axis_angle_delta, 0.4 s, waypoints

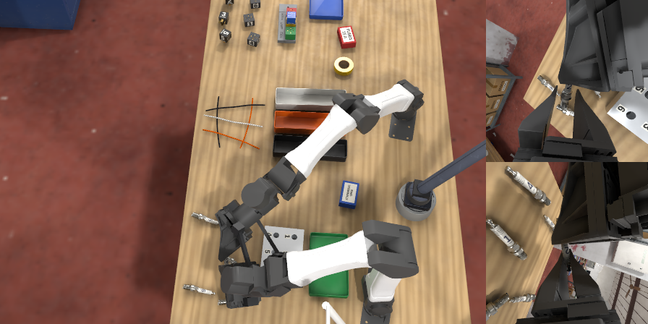R 457 299 93, 63 65 -42, 5 51 86, 9. L 442 319 87, 52 -15 -84, -79 -46 -41, 33. Camera 255 815 1553, 13 -47 -87, -97 -24 -2

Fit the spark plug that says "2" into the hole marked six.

right position: 0.0 0.0 0.0; rotation: 0.72 0.52 -0.46 0.1; gripper: 0.0
left position: -0.1 0.2 0.4; rotation: -0.09 -0.93 0.37 0.7; gripper: 4.5
